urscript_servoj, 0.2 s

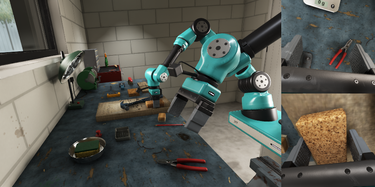R joints 2 35 104 -30 44 20, 620 -327 55, 0 0 -100, 0 -100 0, 76. L joints -5 22 109 -60 27 52, 687 297 241, 56 7 -82, 8 -100 -3, 94. Camera 849 689 441, -13 -95 -29, -98 16 -8
servoj([0.0279, 0.6112, 1.8174, -0.5154, 0.7687, 0.3546]) # right
rq_move(49) # right
servoj([-0.0889, 0.3784, 1.8951, -1.0475, 0.4742, 0.9135]) # left
rq_move(0) # left

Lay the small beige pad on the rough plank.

servoj([0.0175, 0.5904, 1.8061, -0.4984, 0.7998, 0.3412]) # right
servoj([-0.0888, 0.3776, 1.8959, -1.0479, 0.4739, 0.9138]) # left
